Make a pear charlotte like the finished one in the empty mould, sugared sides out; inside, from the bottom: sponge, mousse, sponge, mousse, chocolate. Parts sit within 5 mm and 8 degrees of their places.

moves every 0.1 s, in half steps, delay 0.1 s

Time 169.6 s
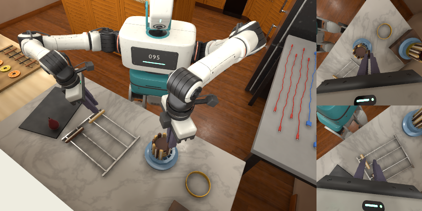C550 R438658375523597512532504405027e374613421 L514639323500600500532500405009e567572376

R476534518490410503500 L497556512
R483548514494432501500 L499548510500500500500
R493560509498466502500 L499538510
R499552506500488502500 L499526506
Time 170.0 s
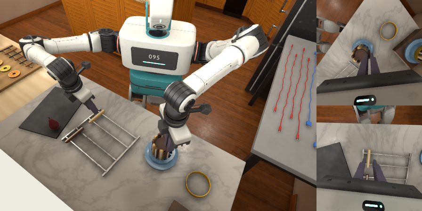C550 R433666378514598516578500437027e374617420 L513650325500600500532500405009e569574374

R502526502 L500512502
hold
R500500500
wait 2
R504520502 L498500502
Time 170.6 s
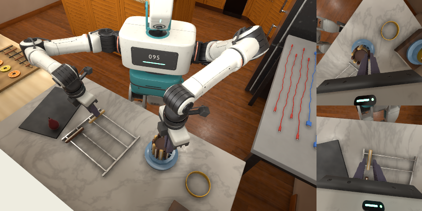C550 R433671378512598517579500439027e373620420 L513652326500600500532500405009e570575374

R507538507500502498500e495504510 L494500501
R505540507e495506510 L494504501
R504530504 L498508500
R504518504 L500510500
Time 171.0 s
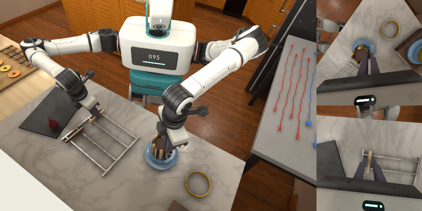C550 R434678379513598517579500439027e373621421 L512653326500600500532500405009e569575374

L500510500
R500500500 L500508500
hold
hold
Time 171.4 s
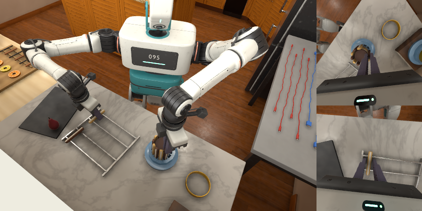C550 R435680380513598517579500439027e373622421 L512655326500600500532500405009e569575373

hold
R500500500500500500483 L500508502
L500516502
L500518500
L500514500
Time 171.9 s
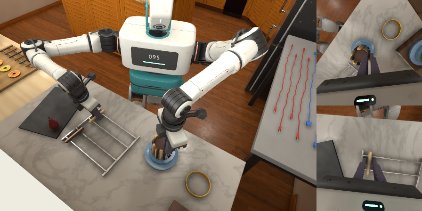C550 R435680380513598517579500439019e373622421 L512656326500600500532500405009e570576373

L500508500
hold
R500500500500500500496
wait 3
L500500500500500500508
hold
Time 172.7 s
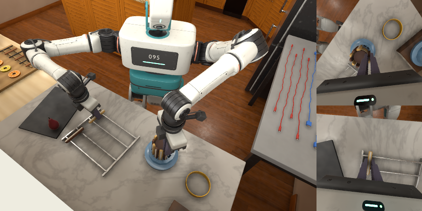C550 R435680380513598517579500439014e373622421 L512658326500600500532500405009e570576372

hold
hold
hold
hold
